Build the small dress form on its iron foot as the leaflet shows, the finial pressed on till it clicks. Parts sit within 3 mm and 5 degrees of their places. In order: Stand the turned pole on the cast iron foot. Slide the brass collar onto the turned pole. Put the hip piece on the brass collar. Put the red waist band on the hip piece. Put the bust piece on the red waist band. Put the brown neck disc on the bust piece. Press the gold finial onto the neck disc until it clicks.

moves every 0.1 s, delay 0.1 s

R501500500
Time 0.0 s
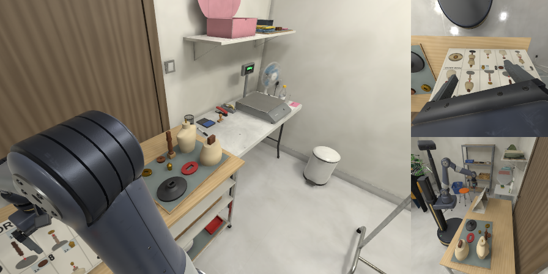C535 R397631316500600500456500410110e468535285 E437535

B500498499
B499491497
R501499501 B498482494
B498473490
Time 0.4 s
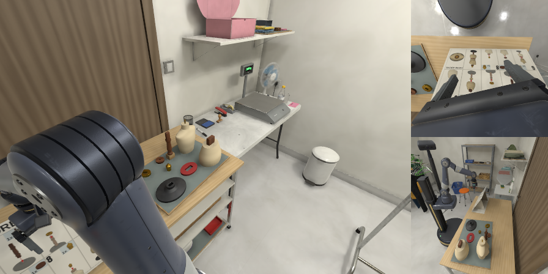C535 R398631316500600501456501410110e468535286 E437535

B497465487
B496457484
B496450482
B495445480
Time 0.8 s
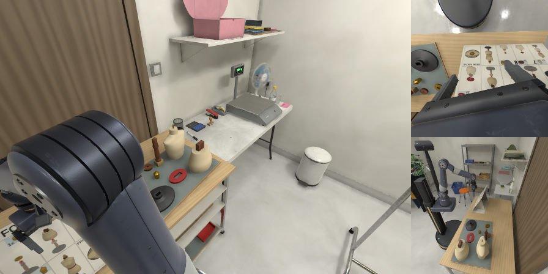C535 R398630316500600500456500410110e467535283 E437535

B494439478
B494436476
B494433475
B493431475
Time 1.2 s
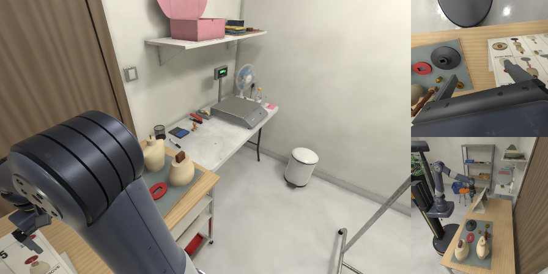C535 R397631316500600500456500410110e468535285 E437535

B493432475
B493433475
B494434476
B494437477
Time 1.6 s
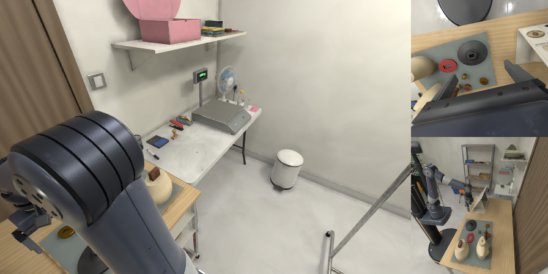C535 R397630316500600500456500410110e468535285 E437535

B494441478
B495447480
B496453483
B497460486
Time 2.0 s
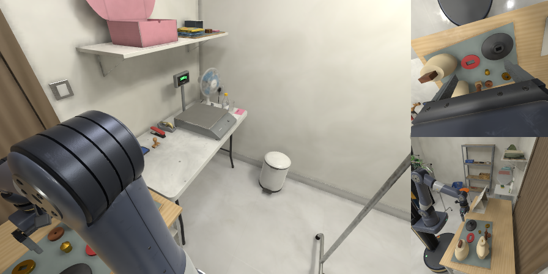C535 R397630316500600500456500410110e466535282 E437535

B497468488
B498477491
B499485495
hold
